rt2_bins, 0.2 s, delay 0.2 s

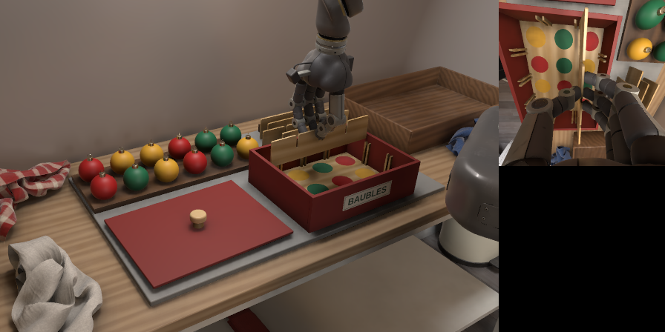R 486 -186 144, 6 -3 -100, 90 -43 7, 0, tips 0 -12 175, 30 9 177, 0 10 177, -30 10 177. Base. Camera 92 783 628, 44 -75 -49, -86 -52 3

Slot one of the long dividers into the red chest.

0 126 128 127 126 126 127 255 128 128 128 128 128 128 128 128 128 128 128 128 128 128 128
